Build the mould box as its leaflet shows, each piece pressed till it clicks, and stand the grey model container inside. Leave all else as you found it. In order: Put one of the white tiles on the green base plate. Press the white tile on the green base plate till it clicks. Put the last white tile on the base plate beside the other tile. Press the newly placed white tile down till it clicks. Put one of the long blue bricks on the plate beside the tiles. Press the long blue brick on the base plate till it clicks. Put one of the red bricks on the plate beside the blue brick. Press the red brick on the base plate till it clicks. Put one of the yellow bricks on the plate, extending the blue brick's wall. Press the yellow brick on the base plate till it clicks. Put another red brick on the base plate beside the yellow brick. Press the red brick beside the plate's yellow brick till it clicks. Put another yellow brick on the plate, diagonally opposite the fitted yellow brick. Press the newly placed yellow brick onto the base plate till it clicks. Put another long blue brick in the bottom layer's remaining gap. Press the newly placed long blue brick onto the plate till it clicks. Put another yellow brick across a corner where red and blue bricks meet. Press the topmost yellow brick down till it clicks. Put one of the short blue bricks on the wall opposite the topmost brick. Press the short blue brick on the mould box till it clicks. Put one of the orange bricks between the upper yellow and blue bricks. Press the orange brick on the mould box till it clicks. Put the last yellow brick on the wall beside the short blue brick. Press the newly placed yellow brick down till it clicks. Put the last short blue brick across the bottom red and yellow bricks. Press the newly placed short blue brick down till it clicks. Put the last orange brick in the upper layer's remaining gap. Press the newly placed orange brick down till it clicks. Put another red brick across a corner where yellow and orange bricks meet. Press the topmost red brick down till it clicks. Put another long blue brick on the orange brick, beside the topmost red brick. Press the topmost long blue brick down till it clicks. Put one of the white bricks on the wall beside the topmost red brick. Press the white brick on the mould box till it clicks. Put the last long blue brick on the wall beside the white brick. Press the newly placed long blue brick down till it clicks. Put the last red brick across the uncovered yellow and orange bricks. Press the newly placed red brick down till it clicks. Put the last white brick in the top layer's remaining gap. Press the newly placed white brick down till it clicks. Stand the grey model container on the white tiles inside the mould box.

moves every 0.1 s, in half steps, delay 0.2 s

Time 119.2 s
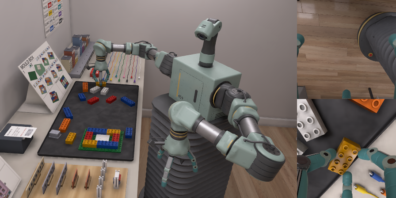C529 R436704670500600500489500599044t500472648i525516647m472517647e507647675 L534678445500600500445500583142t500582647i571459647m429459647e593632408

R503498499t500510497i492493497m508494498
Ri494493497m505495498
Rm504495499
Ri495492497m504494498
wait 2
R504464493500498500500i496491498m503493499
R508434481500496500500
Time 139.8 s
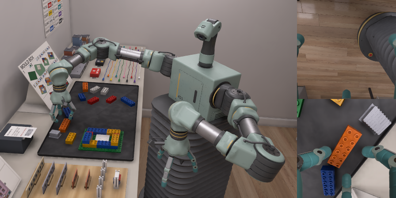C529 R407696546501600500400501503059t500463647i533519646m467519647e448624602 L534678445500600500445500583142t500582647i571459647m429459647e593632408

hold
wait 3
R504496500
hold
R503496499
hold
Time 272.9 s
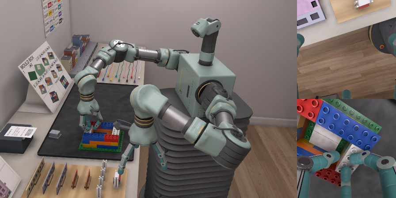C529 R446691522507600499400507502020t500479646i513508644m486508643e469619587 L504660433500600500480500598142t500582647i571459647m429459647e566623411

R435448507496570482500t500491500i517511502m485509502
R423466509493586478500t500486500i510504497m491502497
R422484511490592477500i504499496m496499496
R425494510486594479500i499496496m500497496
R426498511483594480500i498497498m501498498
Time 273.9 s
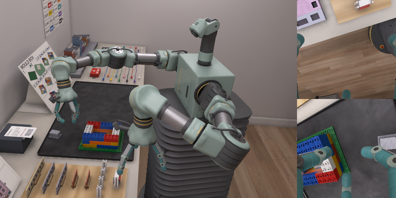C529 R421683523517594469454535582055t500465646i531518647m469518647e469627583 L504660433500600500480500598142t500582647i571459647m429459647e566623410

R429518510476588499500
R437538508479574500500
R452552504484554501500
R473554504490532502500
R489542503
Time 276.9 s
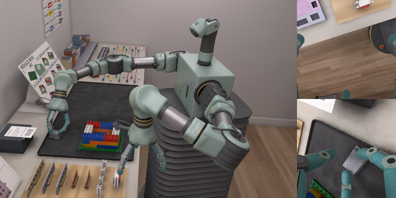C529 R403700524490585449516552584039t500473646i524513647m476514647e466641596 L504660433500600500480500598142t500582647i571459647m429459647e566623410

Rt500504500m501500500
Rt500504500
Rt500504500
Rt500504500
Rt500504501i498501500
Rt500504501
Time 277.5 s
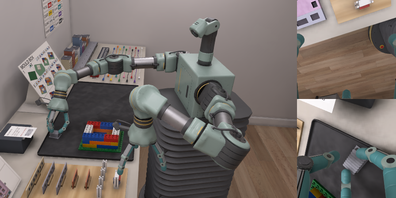C529 R403700524490586449516552584034t500480646i525513647m476513647e466641596 L504660433500600500480500598142t500582647i571459647m429459647e566623410

Rt500505500
Rt500506500
Rt500506500
Rt500505500
Rt500506500
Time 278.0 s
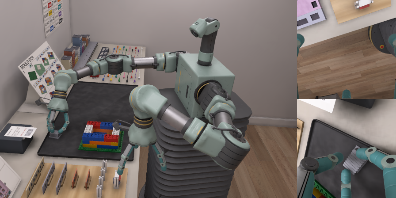C529 R403700524490586449516552584029t500487647i525513647m476513647e466641596 L504660433500600500480500598142t500582647i571459647m429459647e566623410

Rt500506500
Rt500502498i495499498m505498498
Rt500503497i491496497m508496497
Rt500502497m509496497
hold
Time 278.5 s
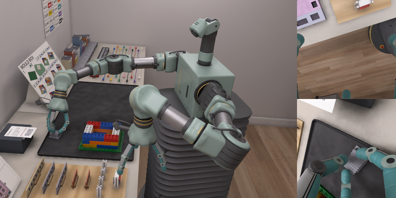C529 R403700524490586449516552584024t500494646i525512647m476513647e466641596 L504660433500600500480500598142t500582647i571459647m429459647e566623410

hold
hold
R504492505
R504486505
R504468505
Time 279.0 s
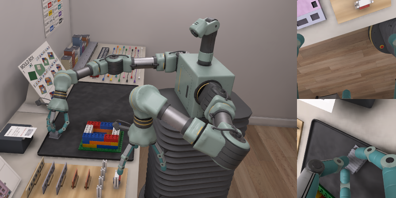C529 R403700524491585449516552584021t500496644i525511647m476511647e466641596 L504660433500600500480500598142t500582647i571459647m429459647e566623410

R508444502
R524408501
R548386498500498500500
R581398497500494500500
R610428497500490500500
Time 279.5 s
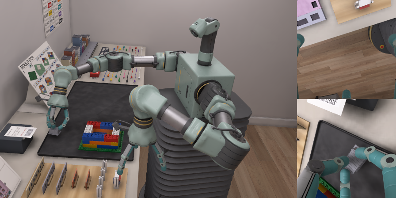C529 R405690524490585449516552584021t500496644i525511647m476511647e465633601 L504660433500600500480500598142t500582647i571459647m429459647e566623410

R634460494500488500500
R651480492498484499500
R661490490498484499500
R667496491499482497500
R659496491499484497500
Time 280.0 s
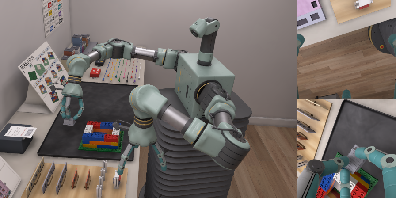C529 R428678522493585448509552585021t500496644i525510647m476511647e467624616 L504660433500600500480500598142t500582647i571459647m429459647e566623410

R642498493501486498500
R608502496
R572510497500494500500
R541512499
hold
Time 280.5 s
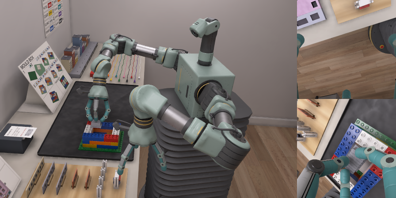C529 R457679521498586448502552585021t500496644i525510647m476511647e468621621 L504660433500600500480500598142t500582647i571459647m429459647e566623410

hold
hold
hold
hold
hold
R499498502
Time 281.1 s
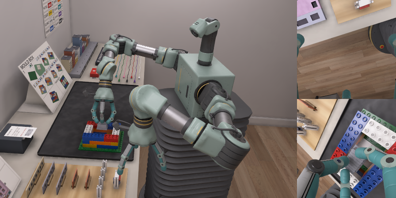C529 R460680520499585448501552585021t500496644i525510647m476511647e467622621 L504660433500600500480500598142t500582647i571459647m429459647e566623410

hold
hold
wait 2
R502508501
R502520501e497512496
R502538501e497518494
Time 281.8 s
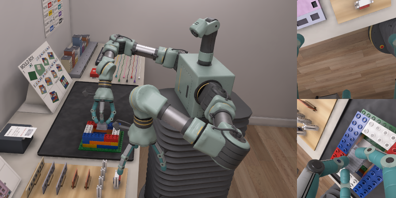C529 R460681520499585448501552585021t500496644i525510647m476511647e467622621 L504660433500600500480500598142t500582647i571459647m429459647e566623410

R504548502
R504552502
R504546502
R501534503
R501524503
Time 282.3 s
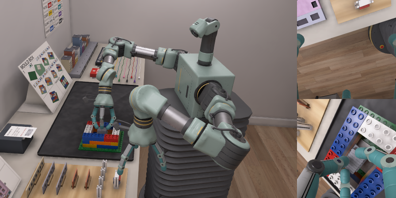C529 R460690520499585448501552585021t500496644i525510647m476511647e467627620 L504660433500600500480500598142t500582647i571459647m429459647e566624410

R501512503t500494502i493500498m506500498
Rt500482503i498502499m502502499
Rt500479502i501504500m498504500
Rt500480501i501504500m498504500
Ri501503500m498503500
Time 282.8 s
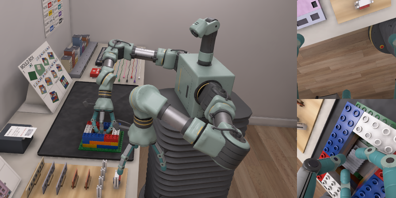C529 R460693520499585448501552585033t500482646i525513647m476513647e466629620 L504660433500600500480500598142t500582647i571459647m429459647e566624410

Ri501501500m499501500
hold
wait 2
R504482502
R502462501503500499500t500496500i503502500m495502500
R500426500518500500500t500488500i511506500m487507500
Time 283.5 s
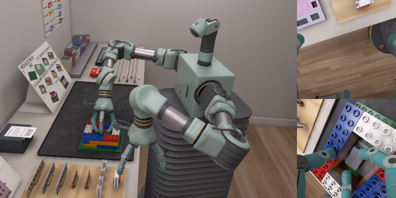C529 R460693520499585448501552585043t500470647i526515647m475515646e466629620 L504660433500600500480500598142t500582647i571459647m429459647e566624410

R497396496538500500500t500485500i513507500m487508500
R488378489559500500500t500489500m490506500
R477376479572500500500
R465388472567500497500
R460406470556500498500i501501500
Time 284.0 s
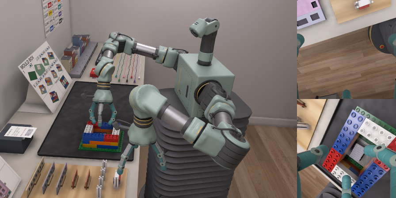C529 R458677520499595468501532595071t500456647i538521647m462522647e470608604 L504660433500600500480500598142t500582647i571459647m429459647e566624410

R463432476537500499500
R473454483521500500500
R484474492
R492486498504500502500
hold
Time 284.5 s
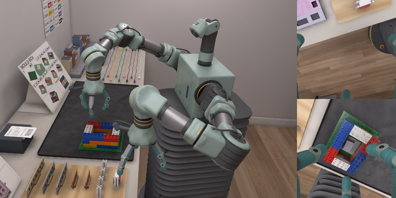C529 R451662515501600499501501600074t500455647i539522647m461523647e478598581 L504660433500600500480500598142t500582647i571459647m429459647e566623410

hold
hold
hold
hold
hold
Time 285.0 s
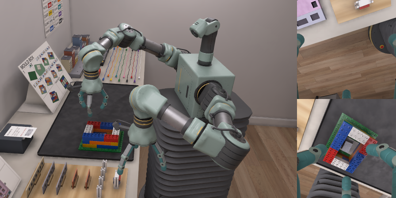C529 R450661515500600500501500600074t500455647i539522647m461523647e478597580 L504660433500600500480500598142t500582647i571459647m429459647e566623410

hold
hold
hold
hold
hold
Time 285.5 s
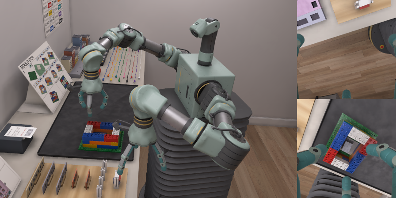C529 R450661515500600500501500600074t500455647i539522647m461523647e478597580 L504660433500600500480500598142t500582647i571459647m429459647e566623410

hold
hold
hold
hold
hold
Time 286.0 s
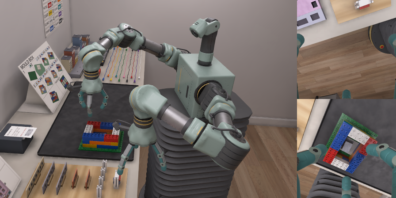C529 R450661515500600500501500600074t500455647i539522647m461523647e478597580 L504660433500600500480500598142t500582647i571459647m429459647e566623410

done
